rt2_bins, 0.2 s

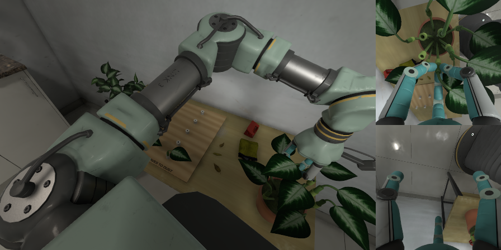R 252 -431 200, 0 0 -100, 17 99 0, 142, tips 0 -82 147, 71 41 147, -71 41 147. L 454 -43 286, -1 -2 -100, -88 -48 2, 7, tips 0 11 146, 11 -6 146, -9 -5 146. Base. Head 40 46. Camera 86 49 700, 53 45 -72, 64 -77 0

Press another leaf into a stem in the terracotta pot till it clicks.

0 128 128 128 128 128 128 0 128 128 128 128 128 128 128 128 128 127 129 123 128 128 128 255 128 126 127 126 129 126 130 129 127 128 128 128 128 128
